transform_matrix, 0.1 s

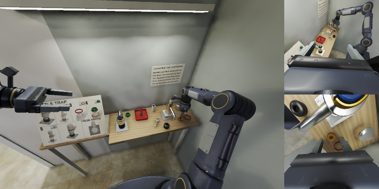R 515 -420 80, 0 0 -100, 92 -40 0, 58. L 398 236 425, 24 -87 -43, -94 -32 12, 110. Base. Camera 58 -15 684, 77 -14 -62, -17 -98 0
right matrix: 0.395 0.919 0.001 0.515 0.919 -0.395 -0.001 -0.420 -0.001 0.002 -1.000 0.080; gripper: 0.058
left matrix: 0.243 -0.940 0.238 0.398 -0.371 -0.317 -0.873 0.236 0.896 0.124 -0.426 0.425; gripper: 0.110
base: 0.000 0.000 0.000

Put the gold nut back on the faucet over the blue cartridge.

right matrix: 0.289 0.957 0.001 0.506 0.957 -0.289 -0.001 -0.431 -0.001 0.001 -1.000 0.051
left matrix: 0.242 -0.940 0.239 0.398 -0.371 -0.317 -0.873 0.236 0.897 0.123 -0.425 0.425
